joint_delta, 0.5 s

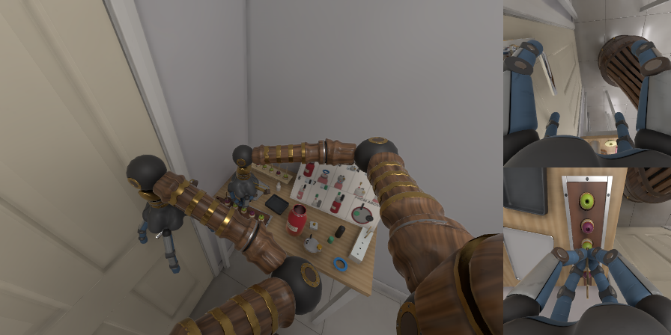R joints 33 81 -103 100 78 -77 -26, 657 -81 83, 1 3 -100, -9 100 3, 2, tips 0 -11 179, 11 0 180, 0 10 180, -10 0 180. L joints 105 -63 -98 137 -76 -115 33, 471 160 221, 0 0 -100, 0 -100 0, 195, tips 0 110 179, 110 0 179, 0 -110 179, -110 0 179. Torso joints 411. Base. Camera 118 -18 811, 72 -14 -68, -19 -98 0

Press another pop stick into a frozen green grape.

R500501502503501498502527t500485499i517500498m500518498r483500498 L500500500501500500499500 B500500500
